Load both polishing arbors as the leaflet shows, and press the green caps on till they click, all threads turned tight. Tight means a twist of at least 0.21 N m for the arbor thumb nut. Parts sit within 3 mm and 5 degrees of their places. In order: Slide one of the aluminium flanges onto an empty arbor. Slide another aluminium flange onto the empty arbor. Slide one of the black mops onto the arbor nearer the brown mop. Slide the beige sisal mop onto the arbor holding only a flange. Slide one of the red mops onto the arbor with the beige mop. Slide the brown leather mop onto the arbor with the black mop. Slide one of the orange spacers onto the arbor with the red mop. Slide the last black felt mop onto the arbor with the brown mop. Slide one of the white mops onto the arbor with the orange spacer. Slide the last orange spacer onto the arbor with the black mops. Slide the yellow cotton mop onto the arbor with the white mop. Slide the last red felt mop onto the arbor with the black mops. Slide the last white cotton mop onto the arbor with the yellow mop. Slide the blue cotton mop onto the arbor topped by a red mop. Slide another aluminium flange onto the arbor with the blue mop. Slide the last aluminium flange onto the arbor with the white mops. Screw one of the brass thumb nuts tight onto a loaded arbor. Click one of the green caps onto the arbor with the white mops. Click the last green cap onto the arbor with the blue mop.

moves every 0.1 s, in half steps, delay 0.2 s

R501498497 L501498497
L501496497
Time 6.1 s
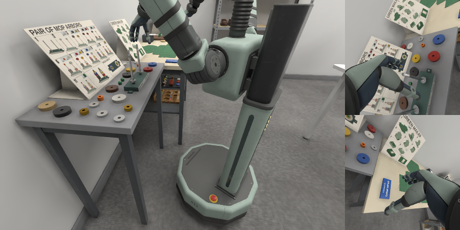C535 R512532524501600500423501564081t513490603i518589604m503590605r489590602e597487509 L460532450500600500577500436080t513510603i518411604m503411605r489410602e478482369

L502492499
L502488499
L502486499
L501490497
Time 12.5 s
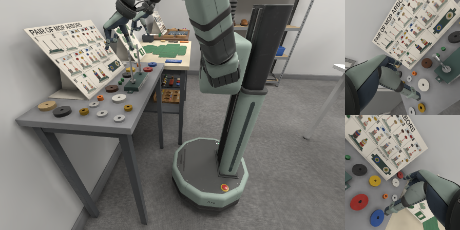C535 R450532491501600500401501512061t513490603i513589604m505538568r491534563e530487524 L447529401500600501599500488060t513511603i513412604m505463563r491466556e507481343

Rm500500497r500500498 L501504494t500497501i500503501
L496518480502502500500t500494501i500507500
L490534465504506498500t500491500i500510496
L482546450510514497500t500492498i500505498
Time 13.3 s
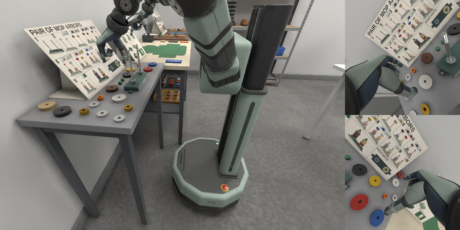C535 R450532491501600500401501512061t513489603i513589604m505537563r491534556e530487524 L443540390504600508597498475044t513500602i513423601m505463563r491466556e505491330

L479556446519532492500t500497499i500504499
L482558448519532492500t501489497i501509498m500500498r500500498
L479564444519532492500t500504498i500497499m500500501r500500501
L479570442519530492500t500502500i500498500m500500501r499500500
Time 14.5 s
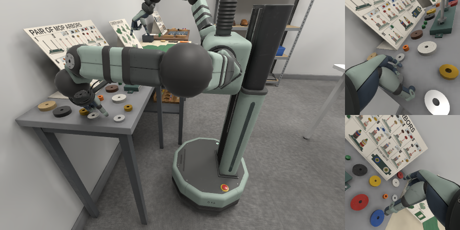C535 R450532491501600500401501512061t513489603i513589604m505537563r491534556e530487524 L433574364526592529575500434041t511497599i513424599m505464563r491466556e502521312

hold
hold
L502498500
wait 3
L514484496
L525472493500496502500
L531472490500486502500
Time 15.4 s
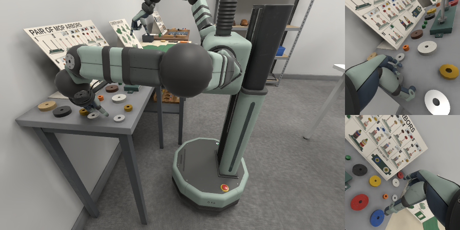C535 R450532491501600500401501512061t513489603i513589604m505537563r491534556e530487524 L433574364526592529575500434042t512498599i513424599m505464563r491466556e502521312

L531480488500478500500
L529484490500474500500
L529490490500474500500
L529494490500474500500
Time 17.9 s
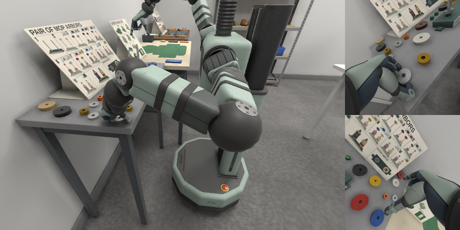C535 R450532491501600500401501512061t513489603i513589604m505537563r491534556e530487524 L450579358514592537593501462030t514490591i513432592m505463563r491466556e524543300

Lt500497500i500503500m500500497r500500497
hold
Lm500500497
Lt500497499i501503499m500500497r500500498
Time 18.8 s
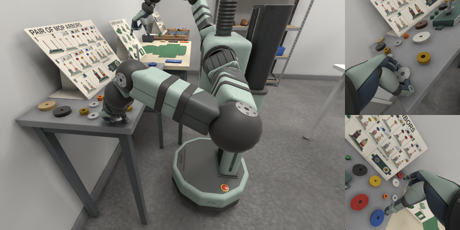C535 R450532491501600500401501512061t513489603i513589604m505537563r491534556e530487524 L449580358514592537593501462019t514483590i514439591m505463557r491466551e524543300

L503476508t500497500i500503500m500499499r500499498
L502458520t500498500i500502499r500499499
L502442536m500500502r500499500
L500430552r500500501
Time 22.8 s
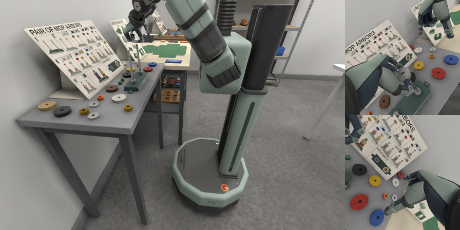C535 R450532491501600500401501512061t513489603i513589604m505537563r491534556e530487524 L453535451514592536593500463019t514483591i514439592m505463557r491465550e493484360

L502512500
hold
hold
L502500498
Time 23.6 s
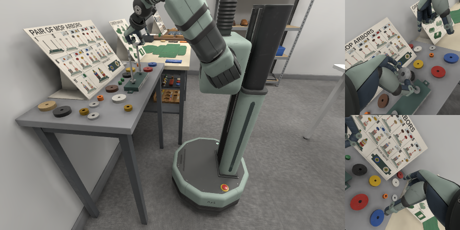C535 R450532491501600500401501512061t513489603i513589604m505537563r491534556e530487524 L454537451514592536593500463019t514483591i514439592m505463557r491465550e492485360

L502514498t500496499i501504499
L504534498t500495499i501505498m500500499r500499499
L502560498m500500498e472524503
L502580498r500499498e464532504
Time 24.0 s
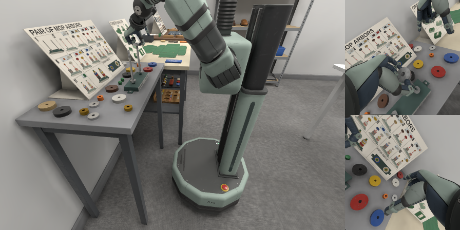C535 R450532491501600500401501512061t513489603i513589604m505537563r491534556e530487524 L454538451514592536593500463019t514483591i514439592m505463557r491465550e492485360

L502594498m500500498e461536509
L502598498e461538513
L504584498e467534514
L504562498e475528511
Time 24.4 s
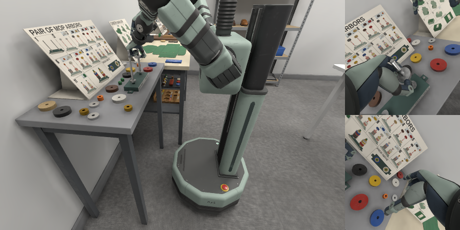C535 R450532491501600500401501512061t513489603i513589604m505537563r491534556e530487524 L454554451515592536593500463019t514483591i514439591m505463555r491464549e485491360

L502536498e483520506
L502518498e490512503
L502508498e494506503
L502502498e496504502
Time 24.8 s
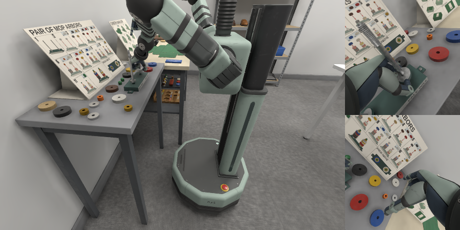C535 R450532491501600500401501512061t513489603i513589604m505537563r491534556e530487524 L454569451515592536593500463019t514483591i514439591m505463554r491464548e480496363

Le498502500
hold
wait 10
R517494504500498500500
R529490511496496500500
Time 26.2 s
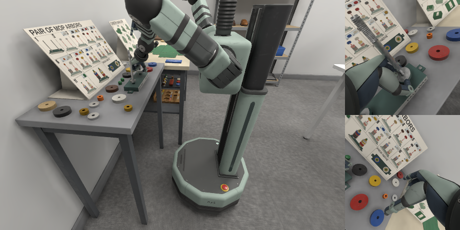C535 R450532491501600500401501512061t513489603i513589604m505537563r491534556e530486524 L454570451515592536593500463019t514483591i514439591m505463554r491464548e479497363

R532490512490488499500
R526492511484480500500
R521494510482474498500
R519494508480474498500 Lt501495498m500499499r500500499
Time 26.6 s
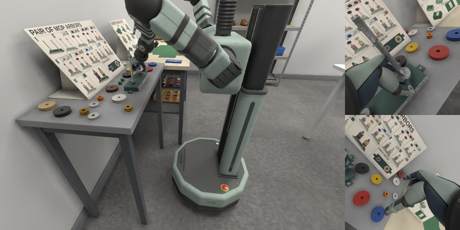C535 R455530493501600497400502508061t513489603i513589604m505537563r491534556e534489528 L454570451515592536593500463019t514483591i514439591m505463554r491464548e479497363

R517494508478472499500
R517494508478472499500
R519494508480472498500
R523494507480474498500
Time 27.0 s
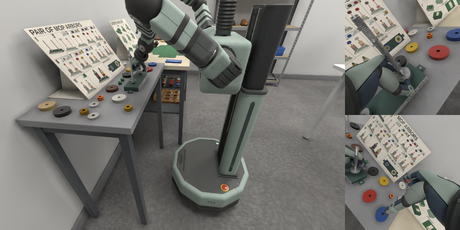C535 R459529495504598482401502488061t513489603i513589604m505537563r491534556e538497537 L454570451515592536593500463019t514483590i514439591m505462553r491464548e479497363

R531492510484482498500
R538490514492490499500
R533488510496494500500
R523492505
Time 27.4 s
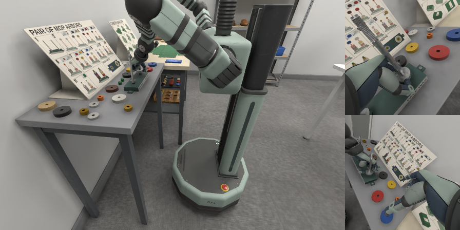C535 R464528497510595469404500471061t513489603i513589604m505537563r491534556e541504542 L454570451515592536593500463019t514482590i514439591m505462553r491464547e479497363

hold
hold
R502498498
hold
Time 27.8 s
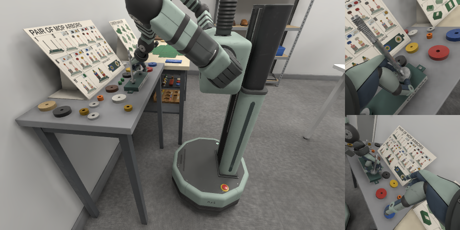C535 R468527499510594467405499468061t513489603i513589604m505537563r491534556e544506544 L454570451515592536593500463019t514482590i514439591m505462553r491464547e479497363

hold
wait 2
R503498496
hold
hold
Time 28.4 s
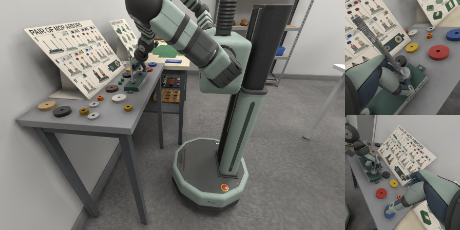C535 R468527499510594467405500468061t513489603i513589604m505537563r491534556e544506544 L454570451515592536593500463019t514482590i514439591m505462553r491464547e479497363

hold
L502500498t500498500i500503500
Lt501500500i500501500
Lt500501500i500499500
L502496498
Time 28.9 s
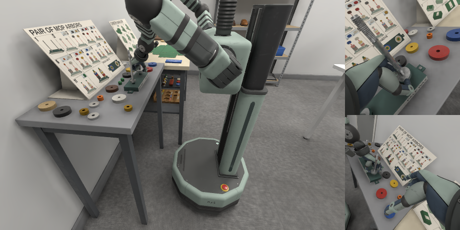C535 R469526499510594467405500468061t513489603i513589604m505537563r491534556e544506544 L454570451515592536593500463019t514482590i514439591m505462553r491464547e479497363

R502498498 L501492494t499501500i500499500
L499484492t499502500i500499500
L498468486t498505500i499495500
L495452478t499509501i499492501m500501504r500501504
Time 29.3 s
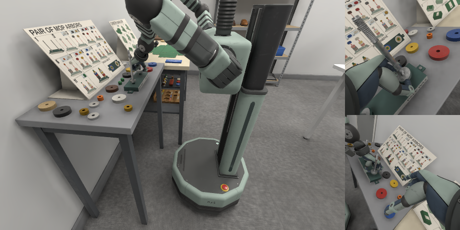C535 R468526499510594467405500468061t513489603i513589604m505537563r491534556e544506544 L454569451515592536593500463021t514484591i514437592m505462553r491464547e480497362

L494432466498502500500t499508502i499492502m500500505
L493418459498504500500t500505502m500500505r500500505
L494408448498504500500i500498501m500500505r500501505
L495408442498504500500m500501504e540488445
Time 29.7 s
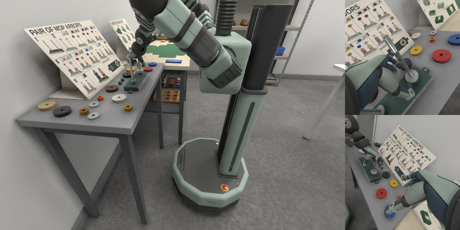C535 R468526499511594467405500468061t513489603i513589604m505537563r491534556e544506544 L452560447515592536593500463032t513491592i513430593m505463556r491465550e484493357

L497408438498506502500m500501503
L498410434498506500500r500500501
L499414428498506500500m500500501
L503420421498508500500
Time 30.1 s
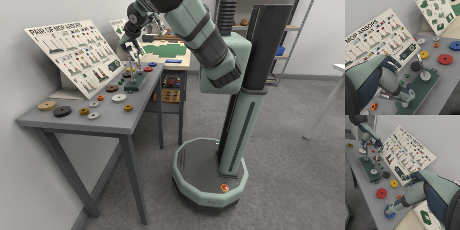C535 R469526499510594467405500468061t513489603i513589604m505537563r491534556e544506544 L451541435515593534591500459034t513493593i513428594m505463561r492466555e493490345

L502428415498508500500
L503436409498506500500
L504448403498506500500
L506460399498506500500e525522457
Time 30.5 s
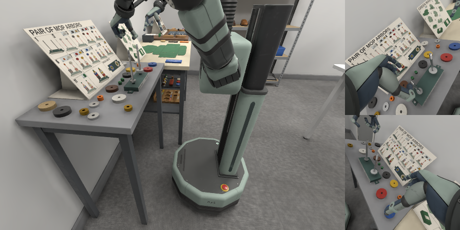C535 R469526499510594467405500468061t513489603i513589604m505537563r491534556e544506544 L451524419517593532589500455034t513493593i513428594m505464562r491466555e503489335

L507476394498506500500e513534454
L509496390496506500500e513540454
L509516392
L510532400498504500500
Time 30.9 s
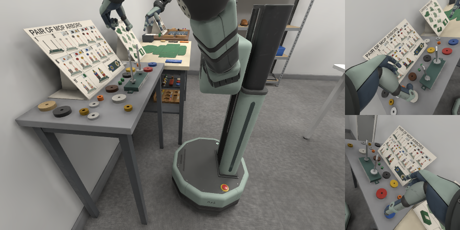C535 R469526499510594467405500468061t513489603i513589604m505537563r491534556e544506544 L452515398517593531587500451034t513493593i513428594m505463562r491466555e509493325

L508540416498504500500
L506540437
L503530461
L504518481
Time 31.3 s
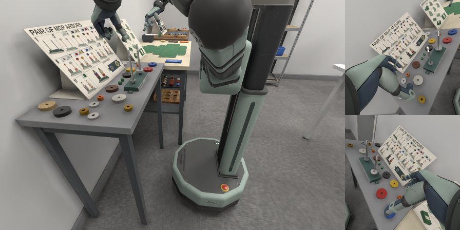C535 R469526498510594467405500468061t513489603i513589604m505537563r491534556e544506544 L454521377518594530585500448034t513493593i513428594m505463562r491466555e514503315

L503506494
hold
hold
hold
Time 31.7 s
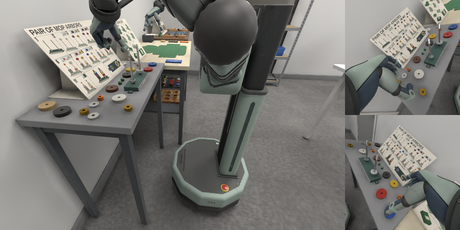C535 R468526498510594467405500468061t513489603i513589604m505537563r491534556e544506544 L454525371518594529585500448034t513493593i513428594m505463562r491466555e516507312

hold
hold
L502500502
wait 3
L490512503t500503504i500497504
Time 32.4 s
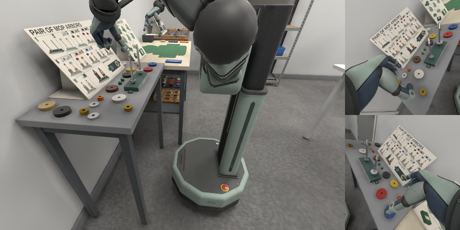C535 R468526498510594467405500468061t513489603i513589604m505537563r491534556e544506544 L454525371518594529585500448034t513493593i513428594m505463562r491466555e516507312

L477530507500502500500t500504505i500495506
L459548511502506498500i500496505
L449560512503508496500
L445566513505512495500t500501501
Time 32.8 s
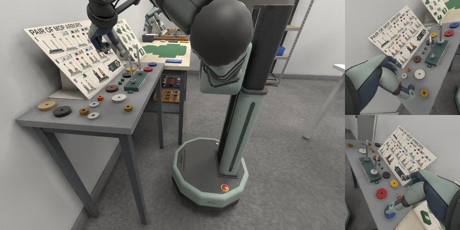C535 R469526498510594467405500468061t513489603i513589604m505537563r491534556e544506544 L451529373519594529585500447039t513496597i513424598m505463562r491466555e514507312

L445566513507514495500
L447566512509514495500
L447568512509514495500
L447568512507514495500
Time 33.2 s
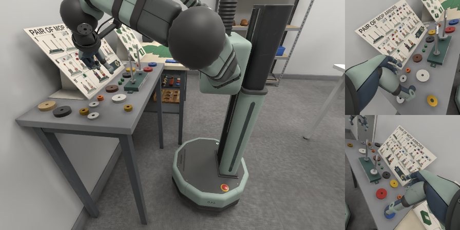C535 R468526498510594467405500468061t513489603i513589604m505537563r491534556e544506544 L439543375526592531579499439041t513497598i513424599m505463562r491466555e506509315

L449568514507514495500
L451570514507512495500
L455570511508510497500
L461568509504508498500
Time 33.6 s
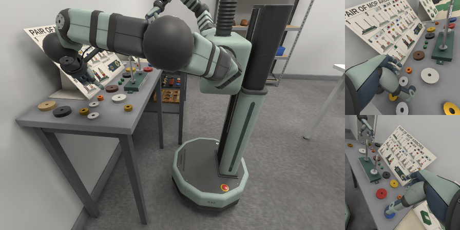C535 R468526498510594467405500468061t513489603i513589604m505537563r491534556e544506544 L427558378533588533572499431041t513498598i513424599m505463562r491466555e495513320

L471562508502504500500
L485542506
L496522500
L502506500500500500500
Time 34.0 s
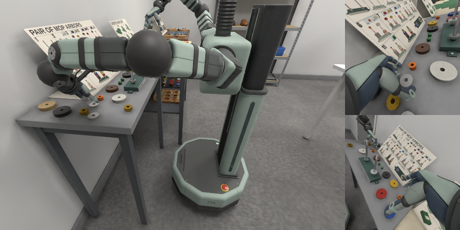C535 R468526498511594467405500468061t513489603i513589604m505537563r491534556e544506544 L419572380536587534569500427041t513498598i513424599m505463562r491466555e485518327

L502502500
hold
hold
hold
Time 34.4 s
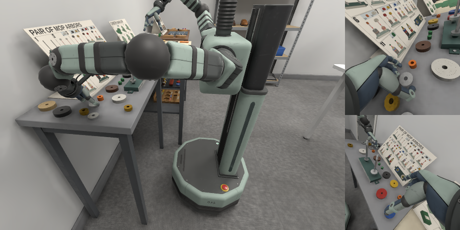C535 R469526498510594467405500468061t513489603i513589604m505537563r491534556e544506544 L419574381537587534569500427041t513498598i513424599m505463562r491466555e484520327

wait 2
L502514500t500496496i500503496
L502530500t500493493i500507492
L502530500t500490493i500510493
L502520500t501490495i501510495
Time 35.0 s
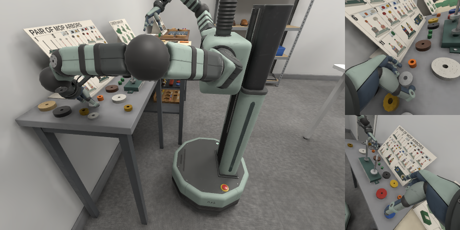C535 R469526498510594467405500468061t513489603i513589604m505537563r491534556e544506544 L419576381537587534569500427038t513496597i513426598m505463562r491466555e484520327

L504510500t501490498i501510499
Lt500498499i500502499
Lt499497499i500502499m500500498r500500499
Lm500500497r500500497
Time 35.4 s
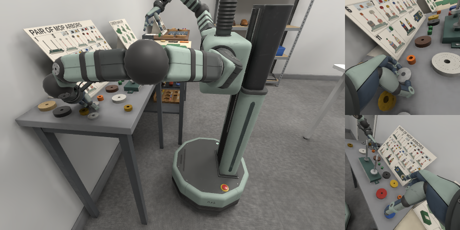C535 R469526498510594467405500468061t513489603i513589604m505537563r491534556e544506544 L419579381536587534569500427021t514485591i514438591m505463562r491466555e483522327

Lt500497500i500503500
Lt500496500m500500497
Lt500496500i500503500r500500498
Li500503500m500500497r500500498
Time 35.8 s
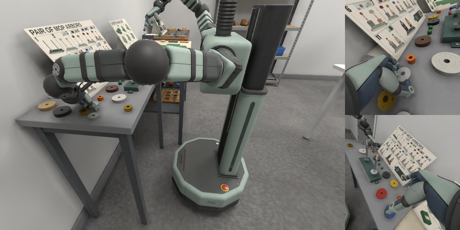C535 R469526498510594467405500468061t513489603i513589604m505537563r491534556e544506544 L419579381536587534569500427021t514484590i514438590m505463559r491466553e483522327

Lr500500498
Lt500496500i501504500m500500497r500500498
R500500498t500502501i500498501 L502500500t500496499r500499498
R491510489t500504501i500497501 L502490500
R479522476t500515503i500486503m500500498r500500498e474504499 L504476502
